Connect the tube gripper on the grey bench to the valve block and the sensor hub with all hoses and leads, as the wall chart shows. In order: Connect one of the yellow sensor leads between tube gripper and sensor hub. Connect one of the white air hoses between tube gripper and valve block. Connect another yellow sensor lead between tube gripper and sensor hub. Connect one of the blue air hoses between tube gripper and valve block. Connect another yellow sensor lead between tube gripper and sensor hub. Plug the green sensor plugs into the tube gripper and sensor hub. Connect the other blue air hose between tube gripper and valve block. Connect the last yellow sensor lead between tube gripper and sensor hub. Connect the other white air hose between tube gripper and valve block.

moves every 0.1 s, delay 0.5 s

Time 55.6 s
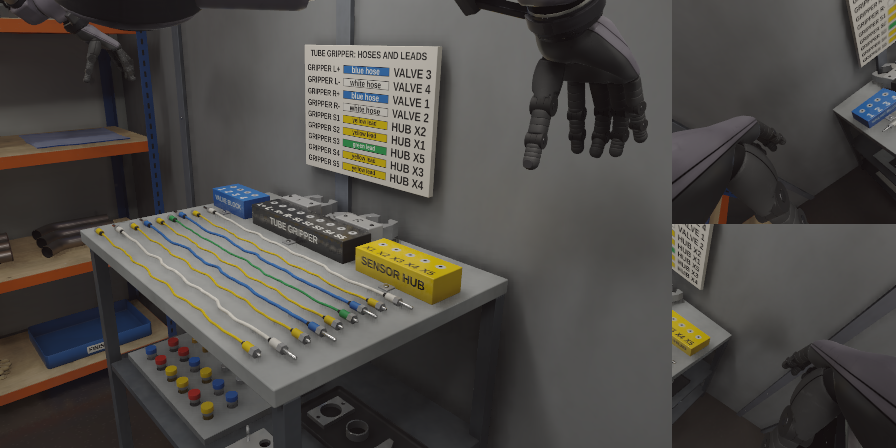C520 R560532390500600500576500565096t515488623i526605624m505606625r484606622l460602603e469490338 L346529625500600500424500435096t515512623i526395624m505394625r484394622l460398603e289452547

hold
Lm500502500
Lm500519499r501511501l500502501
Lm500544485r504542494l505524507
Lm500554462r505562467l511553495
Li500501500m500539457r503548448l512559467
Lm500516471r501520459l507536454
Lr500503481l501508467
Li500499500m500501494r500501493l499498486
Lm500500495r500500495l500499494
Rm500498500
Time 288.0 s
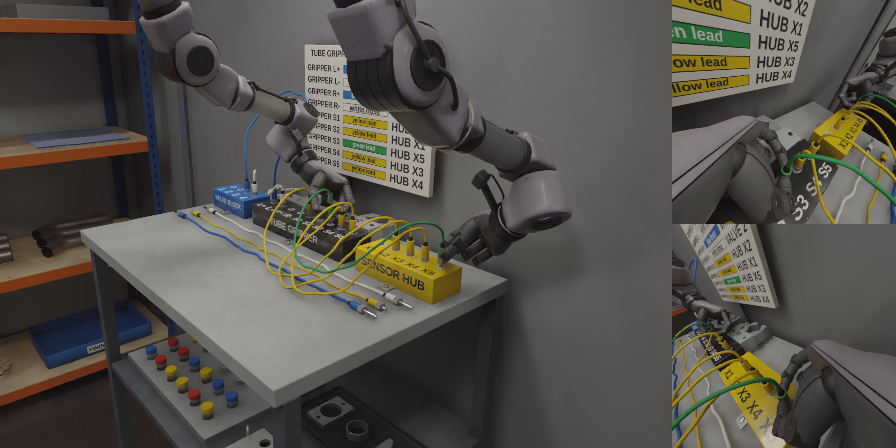C520 R546594470428568514533515593002t515533608i522556610m505545563r488543555l472540551e517512408 L498594527502571429403483481003t515467608i522445609m505455563r488457556l472459550e432512505

Ri499491494
Li499508495
Lt502493498
Rt502511496i499488493r500499501 Lt502490496i499510493l500501501
R499503499t504520490i499481486m500500502r500499502l500500501 L499503500t504481490i499518486m500501501r500501501l500501502
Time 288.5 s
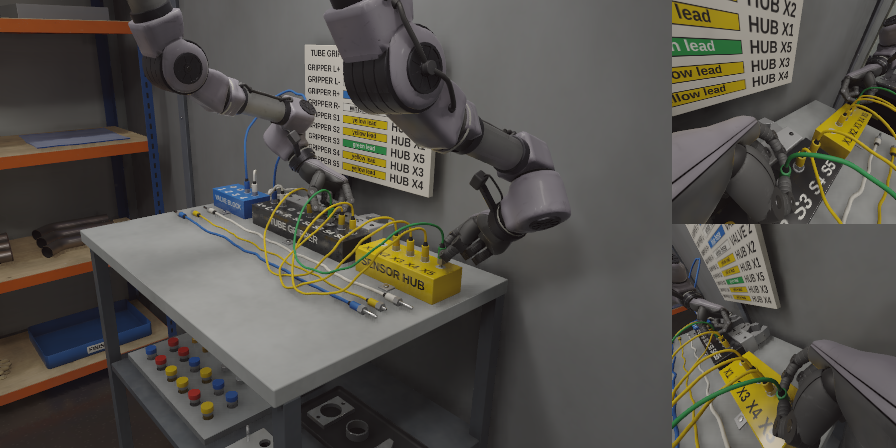C520 R546594470430570515532513594002t515533608i522556610m505545563r488543555l472540551e516513407 L498595527504578438403489479003t515467608i522445610m505455563r488457556l472459550e427516499

R498505499t506529482i498474477m500500501 L498505500t505472483i498525478
R498506499t506530481i498473476r500501500 L498506499t505471482i498526477
R498507499m500500499r500500499 L498507499501500500500m500499499r500499500l500500499
R498508499r500500499l500500499 L498508498r500499499
R497508499 L497509498t507471483
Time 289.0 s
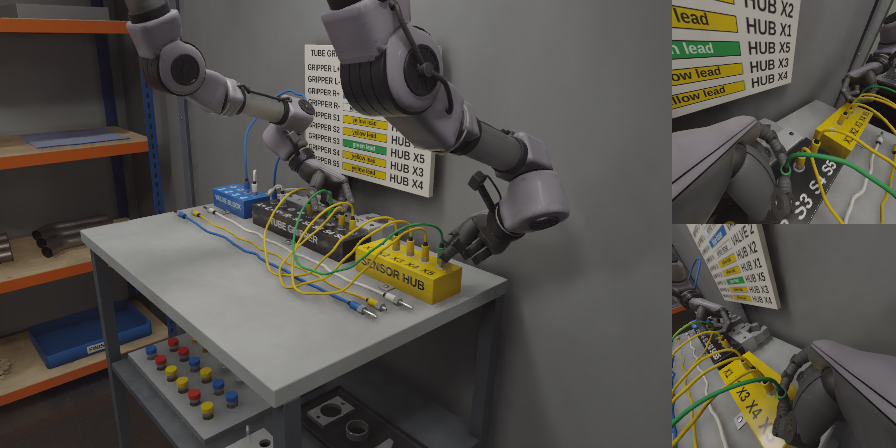C520 R546594470430570516533512594002t515533608i522555610m505545563r488543556l472540551e515513406 L498595527504579439403489479003t515467608i522445609m505455563r488457556l472460551e427516499

R497508499 L498509498
R497509499 L497509499t508471482i498526478
hold
hold
R497507498
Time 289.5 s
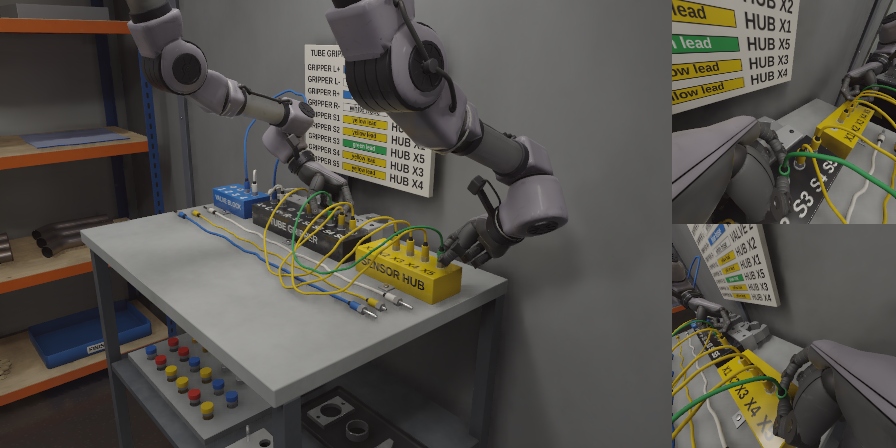C520 R546596470430570516533512594002t515534608i522556610m505545563r488543556l472540551e517512408 L497596527504579439403489479002t513466608i522445609m505455563r488457556l472460551e427516499

hold
Rt505528483i498474479m500500499 Lt507473483i498525479
R497505499t504525486i498477482 L498505499t506476487i498522483
R498503499t504522488i498479484 L498503499t505478489i498520486
R498501499t504521489i499481486 L498502500t505480490i499519487
R499499499t504519490i499482487 L498500500t505482491i499518488
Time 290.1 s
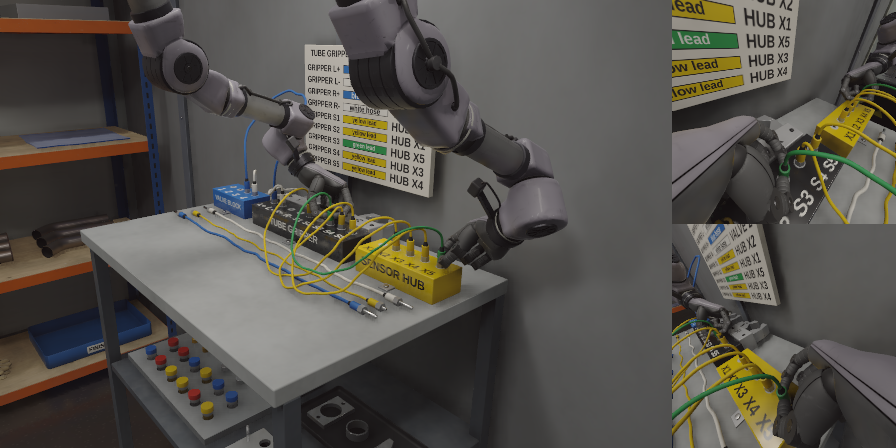C520 R546597470430570516533511594002t515534608i522556610m505545563r488543556l472540551e518512409 L497597527505579439403490479002t513467608i522444609m505455563r488457556l472460551e428515499

R499498500t504518491i499483488 L499499501i499517488
R500497500 L499498501t505483492i499516489
R500497500t504517492i499484489 Lt505484492
Rt505516492 L500498501
R501498501 Lt505485493
Rt505515492 Lt505486493
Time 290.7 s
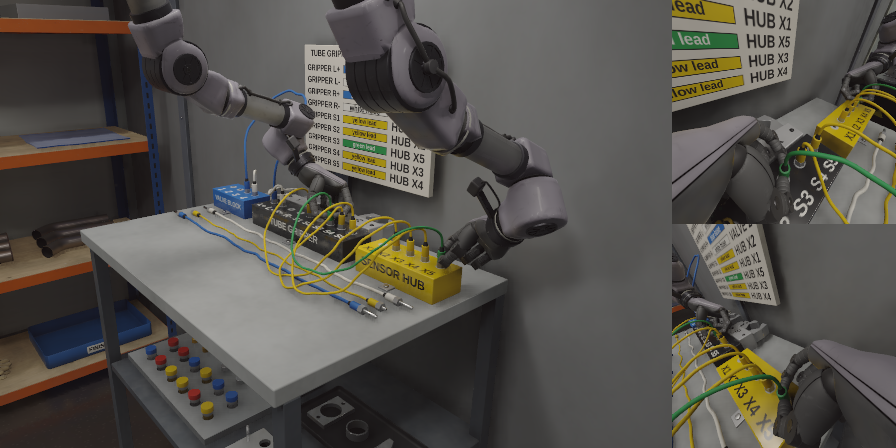C520 R546597470431570516533512594002t514534608i522556610m505545562r488543556l472540551e517513408 L497597527504579439403489479002t513466608i522445610m505455563r488457556l472460551e427516499

R500500500 L500500500
hold
hold
hold
hold
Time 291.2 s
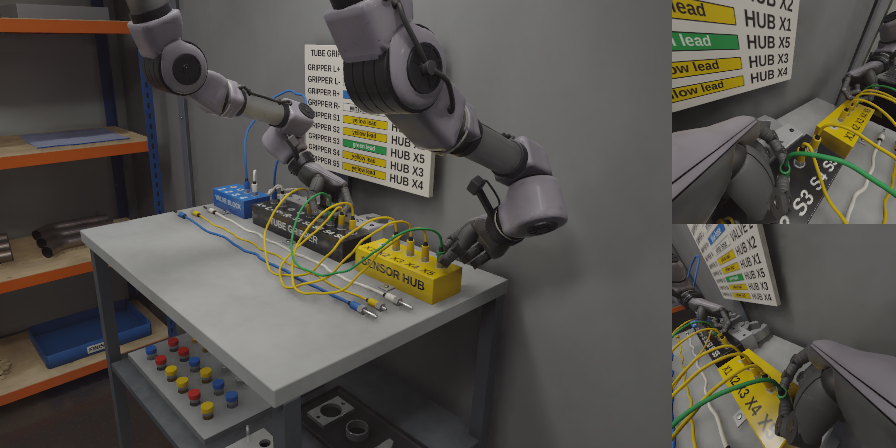C520 R545596470430570515533512594001t513534608i522556611m505545562r488543556l472540551e516513408 L497597527504579439403489479001t513466608i522444611m505455563r488457556l472460551e427516499

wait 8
Rt503509496i499490494 Lt502492496i499509494
Rt500501500i500499500 Lt500499500i500501500
Rt500499500i500501500 Lt500501500i500499500
hold
Rt500499499i500501499 Lt500501500i500499500
Li500499500
Rt500495500i500504500 Lt501505500i501495500
Rt502492500i501509499m500499505r500498504l500499504 Lt502508500i501490499m500501505r500502504l500501504
Rm500499506r500497506l501498505 Lt502507500i501492499m500502507r500501505
Rt502497500m500500506r500498507l501498506 Lt502502500m500502507r500501505l500501505
Rt501501500m500500506r500500505l500499504 Lm500500506r500501505l500501504
Rm500500506r500500504l500500503 Lm500500504r500501505l500501504
R502494500l500500502 L500494503i500501500r500501504
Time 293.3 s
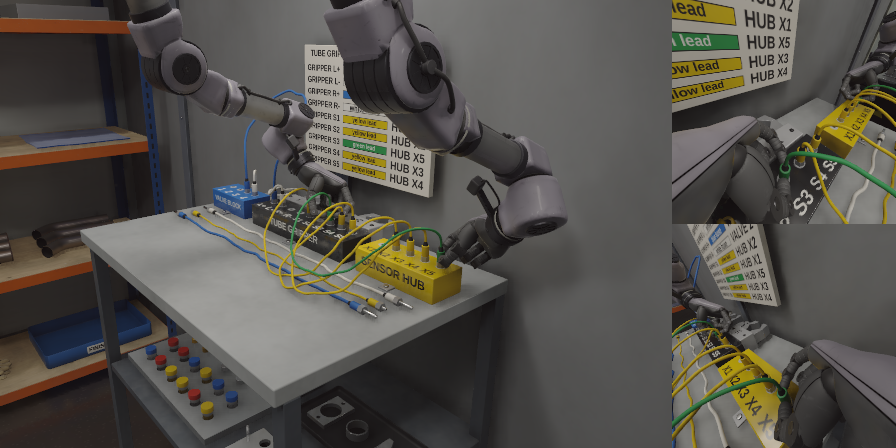C520 R545596470430570516533512594008t513530608i522560611m505545562r488543556l472540551e516513407 L497597527504579439403489479008t513470608i522439611m505455563r488457556l472460551e427516499

R508482499 L499482508m500500501
R512472497 L498472511m500500501
R513468496 L497469513
R512467491500501500500 L494467514499499500500
R513464485499503499500 L487464515499498501500
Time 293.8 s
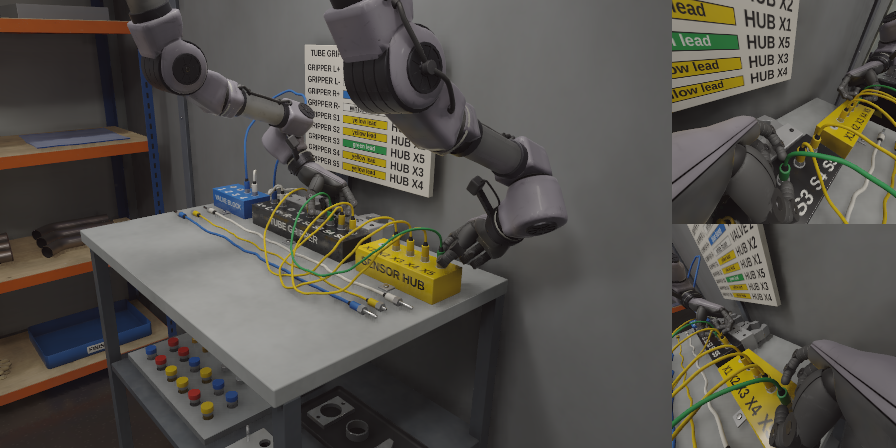C520 R545596470430570516533512594014t515526608i523567610m505544573r489540565l473538558e516513407 L497596527504579439403489479014t515474608i523433610m505457573r489459565l473462559e427516499

R513462478498504497500 L480462515499496501500
R512461473498505497500 L476461516498495501500
R510463470497506496500t500496500i500503500 L472463515499495501500t500503500i500497500
R507465468496507493500t501493500i501507500 L469465512502494502500t500506501i501493500
R501470467495508490500t501490500i501510500 L468470507506492503500t500510501i501490499
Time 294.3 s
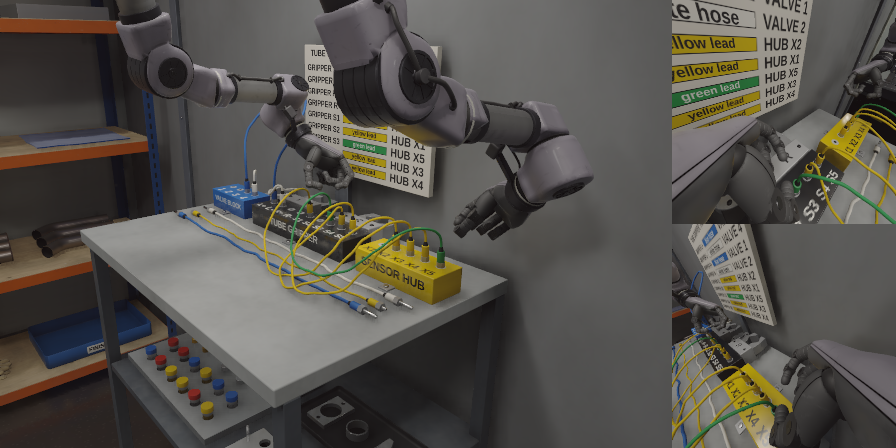C520 R552580467431571516534512593014t515526608i523567610m505544574r489540566l473538559e514515399 L495580534505579439403489478014t515474608i523434610m505457574r489460566l473462559e421517499

R494481472494508489500t500492502i501508502 L471481499509491504500t500509501i501491501
R490489475493508487500t500495502 L474489493512492504500
R486497479493508487500i500502501 L477497489513492504500
R484502481494508487500 L479502487514492504500
R484503483494508486500 L480503486515492505500
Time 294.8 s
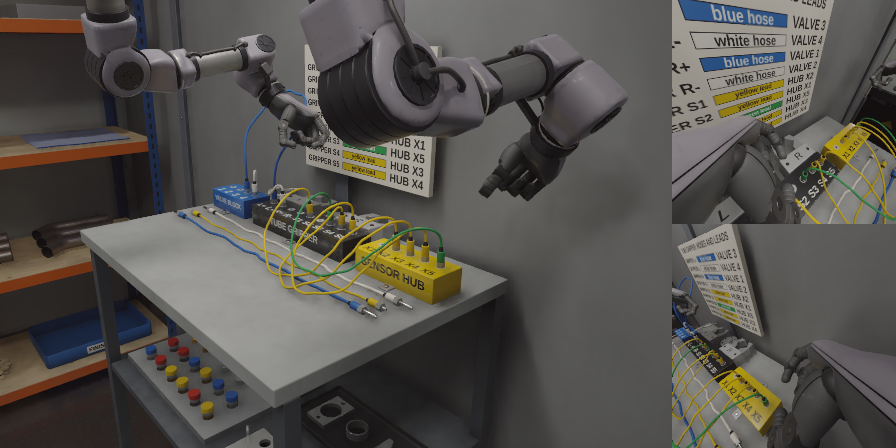C520 R558560451442579518546513588022t515521608i523572610m505544574r489540566l473538559e510515376 L480560541509581442406487467021t515478609i523429610m505457574r489460566l473462559e400516503

R484503483493508486500 L481504486515492505500
R484504482493508486500 L481504486515492505500
R484505482493507486500 L481504487515493505500
R483504482492508485500 L480504486515492505500
R483504483492508486500 L480504486515492505500
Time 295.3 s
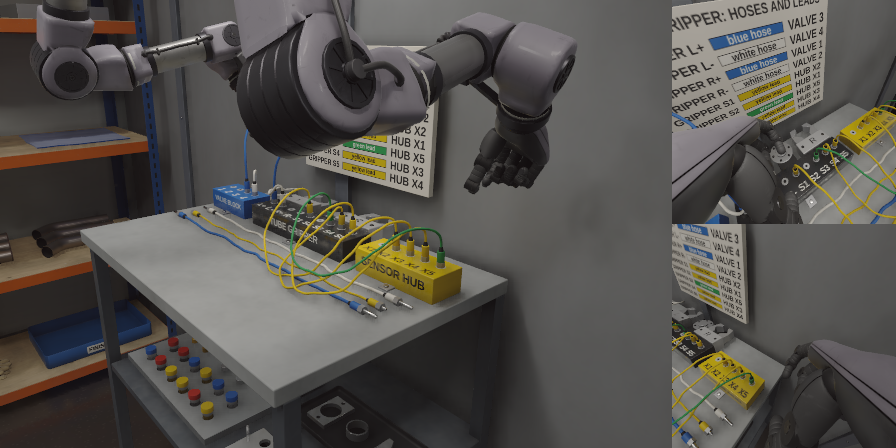C520 R552557439466593515562510578032t516515610i524579611m505544574r489540566l473538559e495514359 L467557537509593465414490450031t515486610i524422611m505457574r489460566l473462559e382516490

R484505483493508486500 L481505486515492505500
R488504486494506488500 L485504489512494504500
R493503493 L492502494507497503500
L499501499
L501501500
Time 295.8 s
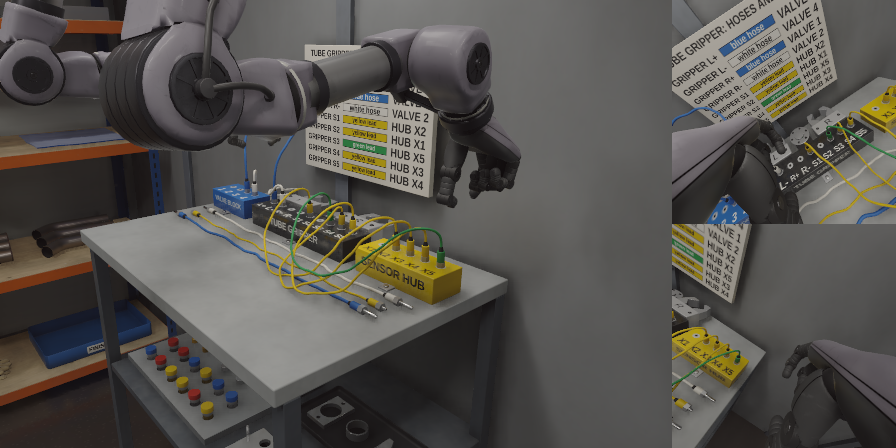C520 R544558429494600506575501566032t516515610i524579611m505544574r489540566l473538559e467515362 L456558531504600493424499436031t515486610i524422611m505457574r489460566l473462559e381516462

hold
hold
hold
B492500500
B477500500
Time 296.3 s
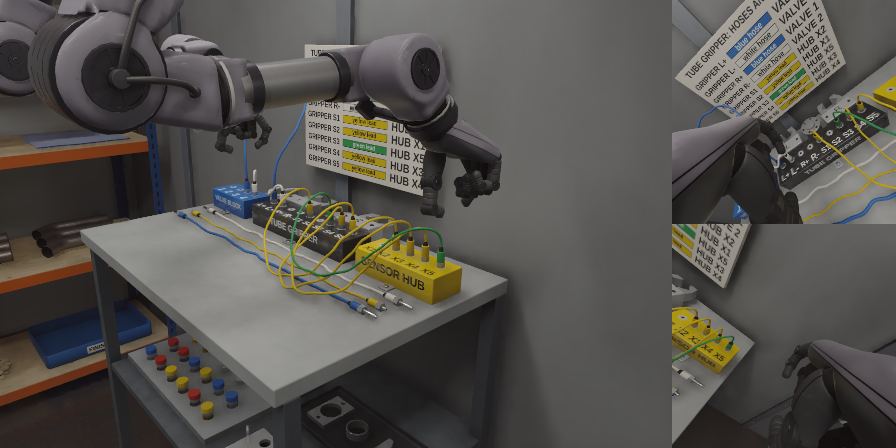C520 R541560424508600499579495561032t516515610i524579611m505544574r489540566l473538559e449511368 L451559528499600508428505431032t515486610i524422611m505457574r489460566l473462559e385512444

B462500500
B453501500
B454501500
R499500500 B464500500
B480500500
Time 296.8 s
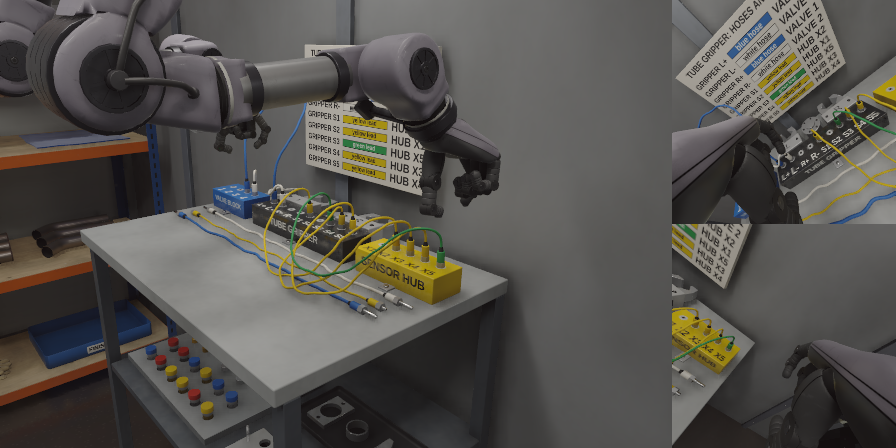C520 R540560423508600499579495561032t516515610i524579611m505544574r489540566l473538559e449511367 L450559527499600508428505431032t515486610i524422611m505457574r489460566l473462559e384512443

B494503500
B500513500
B499526500
B496539500
B494549500
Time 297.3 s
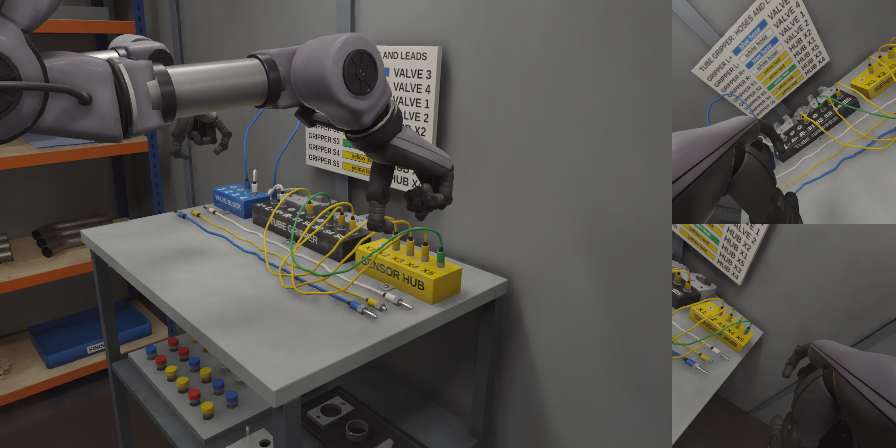C520 R522560408507600499579495561032t516515610i524579611m505544574r489540566l473538559e432511353 L432560512499600508428505431032t515486610i524422611m505457574r489460566l473462559e367512429

B493556501
B493560501
R499500501 B493560501
B493557500
B493551500
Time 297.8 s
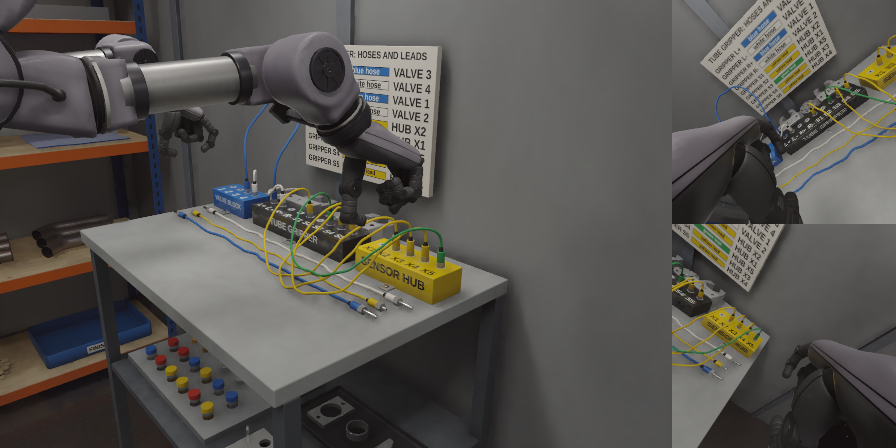C520 R512560416507600499579495561032t516515610i524579611m505544574r489540566l473538559e423511359 L423560521499600508428505431032t515486610i524422611m505457574r489460566l473462559e359512435

B495543500
B497530501
B498517501
hold
hold
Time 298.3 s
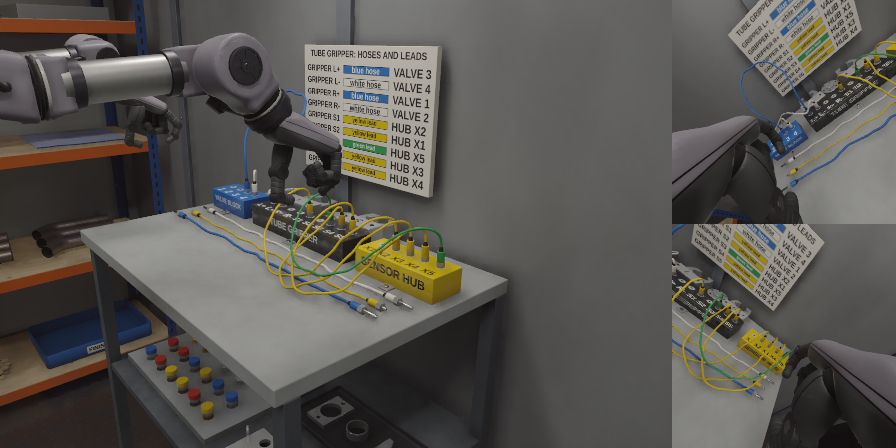C520 R488560438507600499579495561032t516515610i524579611m505544574r489540566l473538559e399511380 L398559542499600508428505430032t515486610i524422611m505457574r489460566l473462559e335512456

hold
L500500500
hold
hold
R505509494494500496500t500497504i500503504 L494509507505500505500t500503504i500497504
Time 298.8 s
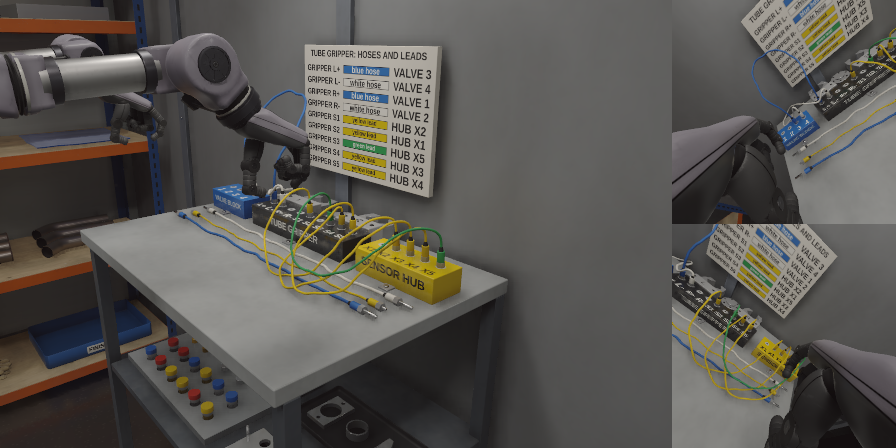C520 R479560446507600499579495561032t516515610i524579611m505544574r489540566l473538559e388511390 L389559550499600508429505430032t515486610i524422611m505457574r489460566l473462559e323512466

R510518487488501491500t499493508i500506508 L488518514510499510500t500506508i500494508
R511521485486501490500t499491512i500509512 L486521515512499512500t500509512i501491512
R511521485486501490500t500494509 L487521514512499513500t500505509i500494509
R510522487486501489500i500502504 L489522512512499512500
R509522489486501489500t500499501 L492522509513499512500t500501501
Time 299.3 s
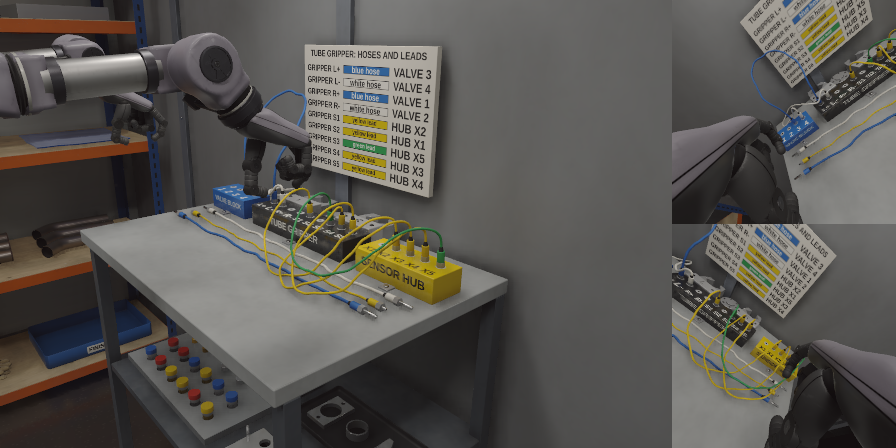C520 R480560446508600498579495561032t516514610i524579611m505544574r489540566l473538559e388511390 L389560550498600509429505430032t515486610i524421611m505457574r489460566l473462559e324512465

R507522491486501490500 L494522506513499513500
R506521492486500489500t500499500 L497522503512499512500
R504522493486500489500 L498522502512500512500t500501500
R503523493486501490500 L498523500512500512500
R504522495487501490500 L501522500512500512500
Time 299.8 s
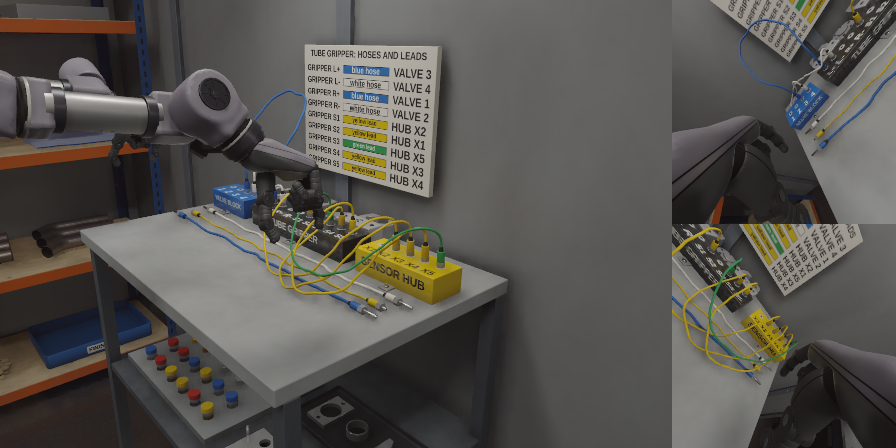C520 R486572437526592472579496561046t515505623i524589624m505544574r489540566l473538559e388512393 L381571559476592530429504430045t515494623i524412625m505457574r489460566l473462559e325513466

R503520496488500491500 L501520500511500511500
R502513497492500494500 L500513500507500507500
hold
hold
hold
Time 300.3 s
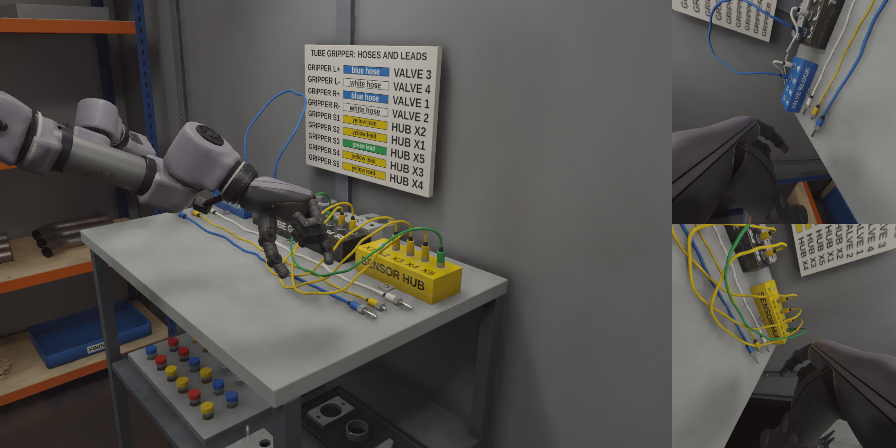C520 R490583432542575449579497561047t515504623i524588625m505544574r489540566l473538559e393514395 L379583561455575549429503430046t515496623i524412625m505457574r489460566l473462559e330515469

hold
hold
hold
R501500500
hold
hold
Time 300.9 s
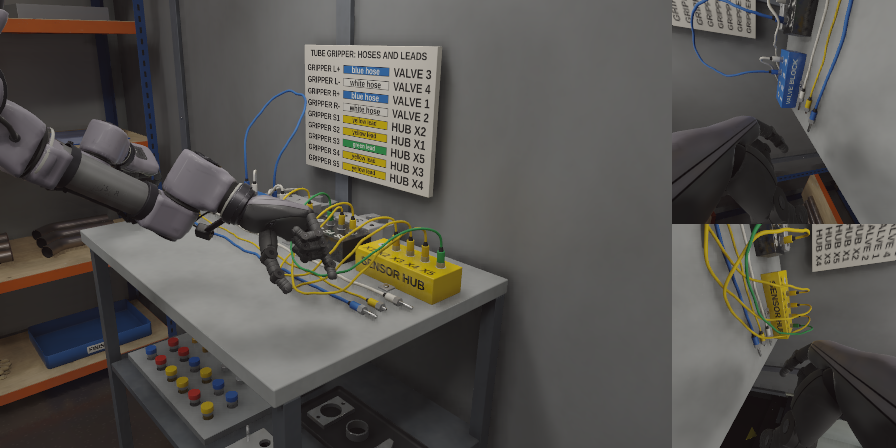C520 R491587431547567442579497561047t515504623i524588625m505544574r489540566l473538559e396516397 L379587561449567555429503430046t515496623i524412625m505457574r489460566l473462559e332516472

hold
R515516500 L503517514
R530531502 L508532528
R540529513500499500500 L519530536
R537524521 L525523533500500499500
R526519524501499500500 L526518521
R511515523 L524515507
R497513517 L517513494
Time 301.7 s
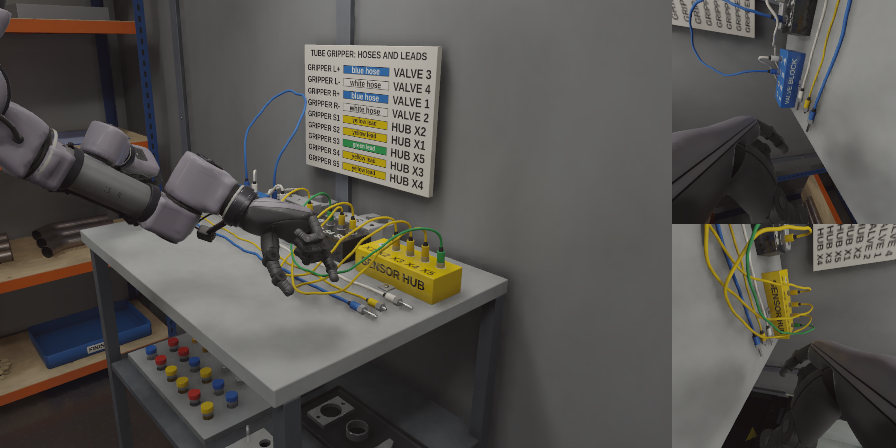C520 R493590431547567442579497561047t515504623i524588625m505544574r489540566l473538559e400517397 L379590563449567554429503430047t515496623i524412625m505457574r489460566l473462559e333518475

R491509514 L512509489
R489507512 L510507487
R490505511 L509505489
R490504506 L505504490
R490503500 L500504490
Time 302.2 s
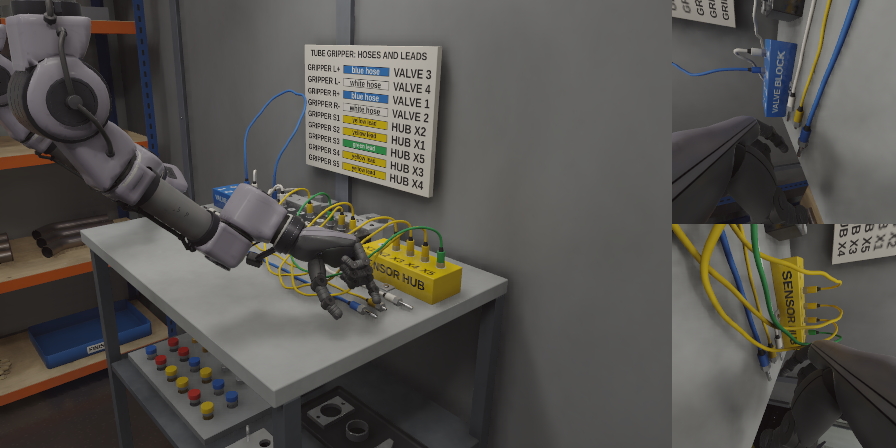C520 R509603441548566443578497562047t515504623i524588625m505544574r489540566l473538559e420521410 L391603576449566555429504430047t515496623i524412625m505457574r489460566l473462559e348521494

R489502495 L495503490
R490501493t500501498i500498497 L492500492t500498498i500502498
R492497493t501505493i500495493 L492497495t501495493i500505493
R495495495t500508489i499492489 L495495497t501492489i500508489
R500496499501501498500t500510488i499491489 L499496500502499499500t500491488i499509488
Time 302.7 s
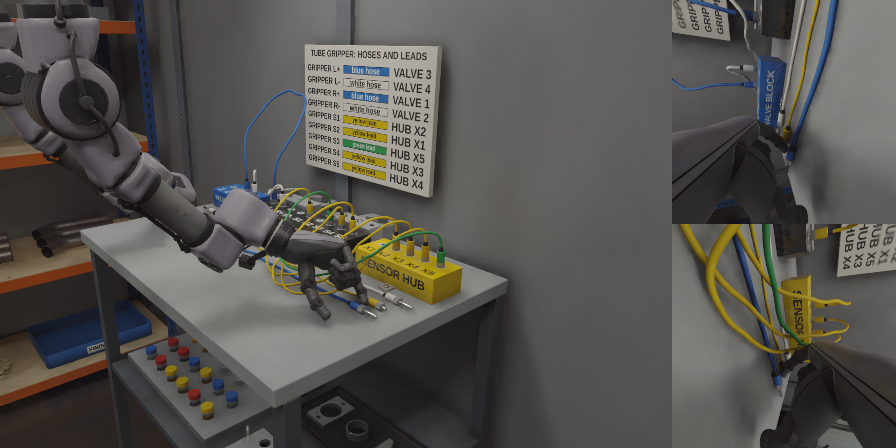C520 R504606447548567443578496562047t515504623i524588625m505544574r489540566l473538559e420521415 L397606571449567555429504430047t515496623i524412625m505457574r489460566l473462559e353521493

R503499502502501497500t500510492i499491493 L502498503503499498500t500490492i500509492
R505500503502501497500t500510496i499491497 L503499505503498497500t499490496i499509496
R505500502502502497500t500507499i500496499 L503501504503498497500t500493499i500504499
R505500502502502497500t500505499i499495498m500500499r500500499 L503501504503498497500t500495499i499504499m500500499r500500499
R505500503503502496500t500499500i500498500m500500501r500500501 L503501505503498497500t500501500i500501500m500499500r500501500
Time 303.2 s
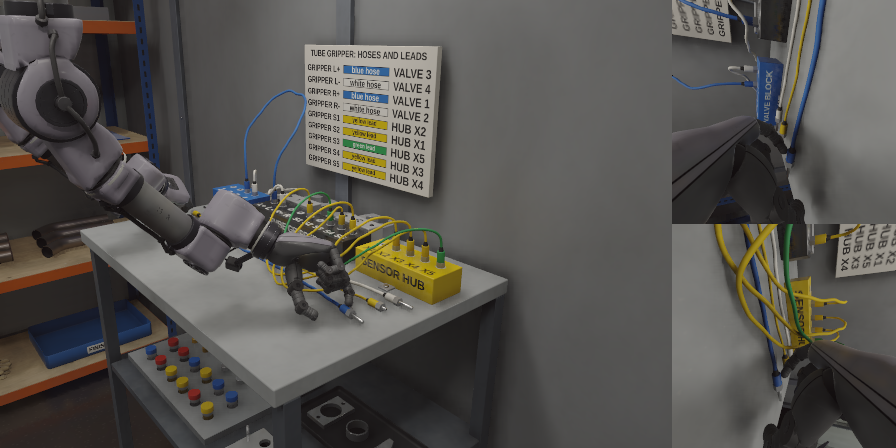C520 R499606444548567443578496562038t516510616i524582617m505544574r489540566l473538559e415521411 L393606567450567555429504430037t516490616i524418617m505457574r489460566l473462559e350521489

R505501503503502496500t500501500i500497500m500500501r500500501 L503500505503498497500t500499500i500503500r500500501
R505501502502502497500t500502500 L503501504503498497500t500498501m500500501r500500501
R505501502502502497500t500502499i500497499m500500499r500500499 L503501504503498497500t500498500r500499500
R504501502503502497500t501507498i500492497m500500497r500500497l500500498 L504500504502498497500t501493497i500508497m500500497r500500497l500500498
R504501502503502497500t500501500i500500501m500499500r500500499l500500501 L503500504502499498500t500499500i500501501m500500499r500500499l500500501
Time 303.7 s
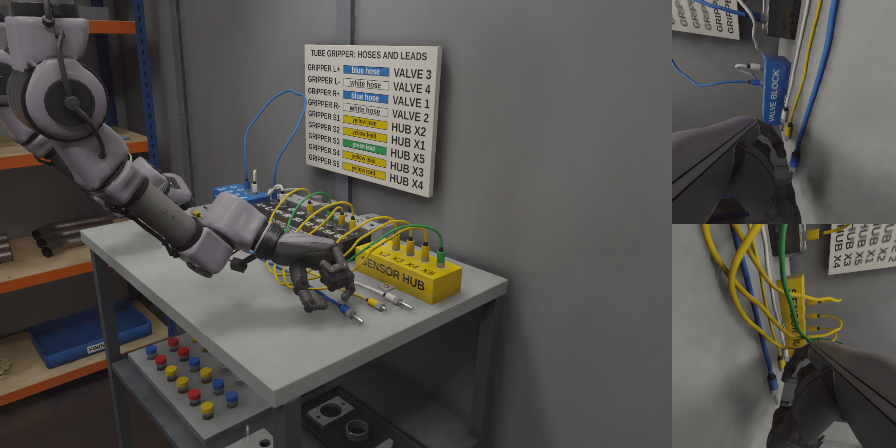C520 R501605445550566444580489559019t515523608i523570609m505544574r489540566l473538559e417521413 L395606569451566557432511428019t515477608i523429609m505457574r489460566l473462559e351521492

R505500502502502497500t500503500i500498500m500499500l500501500 L503501504503499498500t500498500i500502500l500500501
R503500502501501498500t499498501i500504501m500500501r500500501l500500501 L502501503502499498500t499502501i500496501m500500502r500500501
Ri500503501r500500501 Lm500500501r500500501
Ri500503501 Li500498501
hold
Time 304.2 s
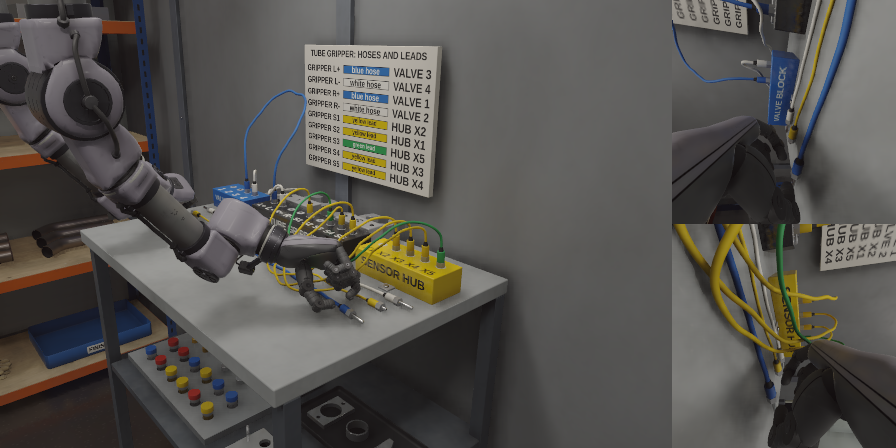C520 R504606446552566446581481555013t516526607i523564608m505544573r489540565l473538559e421521415 L397606571453566559435519426014t516474608i523434608m505456574r489460566l473462559e354521495

R501500500500501500500 L500500500500499500500
R501501500500505500500 L500501500500496500500
R501502501500509500500 L501502500500493500500
R501503503500510501500 L501503500500492500500
R501504502500509501500 L500504499499493500500
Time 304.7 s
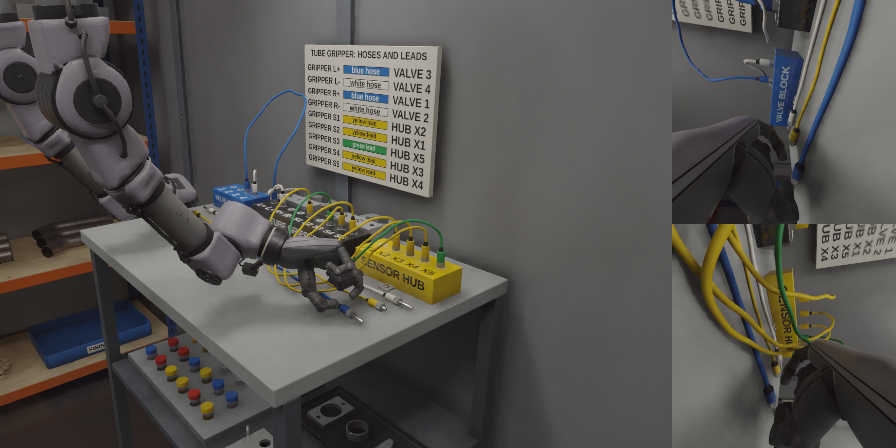C520 R505606447553565446581477554014t515526608i523567610m505543574r489540566l473538559e423521417 L397606572453565560437523426014t515474608i523433609m505456574r489460566l473462560e356521497

R500505501500506500500 L500506500499495501500
R500507500 L500507500
R500508500 L501507500
R500507500 L500506500
R500504500 L500504500
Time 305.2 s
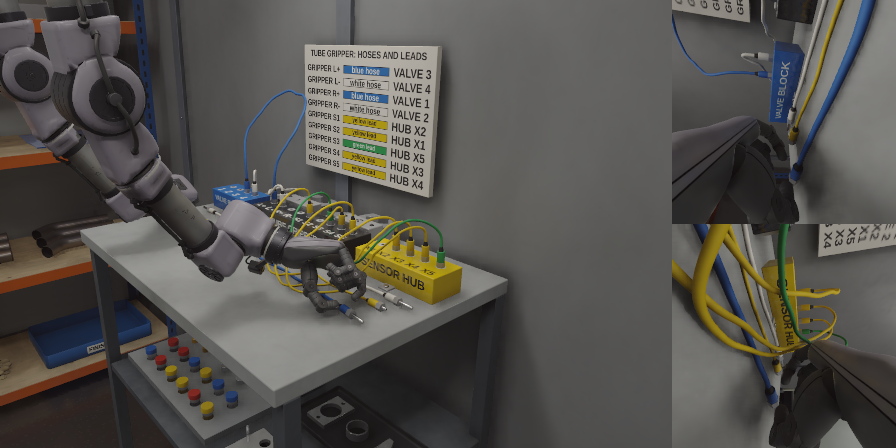C520 R505607447547565441587478544014t515526608i523567610m505543574r489540566l473538559e426521422 L397607572449565556444523421015t515474608i523433610m505456574r489460566l473462560e361520499

hold
Rt502500501 Lt501500501
Rt502502501i500498500 Lt501499501i500502500
Rt502505501i500495500 Lt501495501i499505500
Lt501496500
